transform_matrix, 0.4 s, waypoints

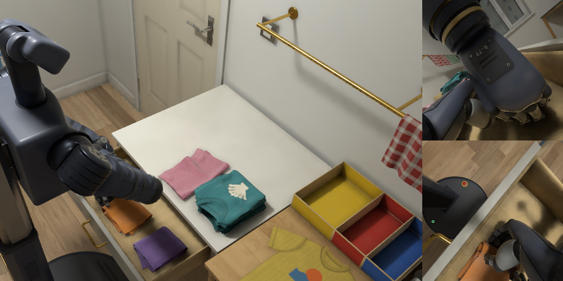R 221 52 719, 0 -72 -70, 0 70 -72, 25, tips 15 27 124, 21 67 125, 4 67 125, -12 68 121, -27 69 109. L 307 51 718, 0 -52 -85, -1 85 -52, 18, tips 16 -33 124, 21 -66 125, 4 -66 125, -13 -62 122, -28 -64 109. Base. Camera -204 -979 2095, 49 53 -69, 77 -64 6
right matrix: -1.000 -0.001 0.000 0.221 -0.001 0.699 -0.716 0.052 0.001 -0.716 -0.699 0.719; gripper: 0.025; thumb: 0.015 0.027 0.124; index: 0.021 0.067 0.125; middle: 0.004 0.067 0.125; ring: -0.012 0.068 0.121; little: -0.027 0.069 0.109
left matrix: -1.000 -0.005 0.000 0.307 -0.005 0.854 -0.520 0.051 0.002 -0.520 -0.854 0.718; gripper: 0.018; thumb: 0.016 -0.033 0.124; index: 0.021 -0.066 0.125; middle: 0.004 -0.066 0.125; ring: -0.013 -0.062 0.122; little: -0.028 -0.064 0.109
base: 0.000 0.000 0.000

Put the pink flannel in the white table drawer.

right matrix: -1.000 -0.003 -0.001 0.224 -0.002 0.725 -0.689 0.074 0.003 -0.689 -0.725 0.730; ring: -0.013 0.068 0.121; little: -0.027 0.070 0.109
left matrix: -1.000 -0.003 0.004 0.309 -0.004 0.872 -0.490 0.074 -0.002 -0.490 -0.872 0.728; gripper: 0.019; thumb: 0.016 -0.032 0.124; index: 0.021 -0.066 0.126; middle: 0.004 -0.065 0.125; ring: -0.013 -0.060 0.122; little: -0.028 -0.063 0.109
